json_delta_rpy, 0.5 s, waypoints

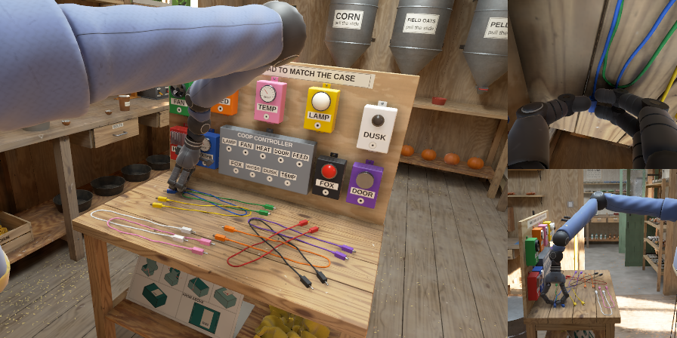R 812 108 9, -2 30 -95, -94 -32 -8, 5, tips 0 -14 158, 15 13 158, -15 14 160. Base. Camera -7 -684 542, 80 48 -37, 54 -84 8

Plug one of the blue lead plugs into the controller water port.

{"arm": {"position": {"x": -4.4, "y": -0.5, "z": 8.0}, "rotation": {"roll": 0.1, "pitch": -0.7, "yaw": 0.1}, "grip": 0.00, "thumb": {"thumb_x": 0.0, "thumb_y": 16.3, "thumb_z": -11.5}, "index": {"index_x": 0.0, "index_y": -11.8, "index_z": -6.6}, "middle": {"middle_x": 0.0, "middle_y": -16.6, "middle_z": -9.3}}, "base": {"forward": -0.2, "left": 0.0, "turn_left": 0.0}}
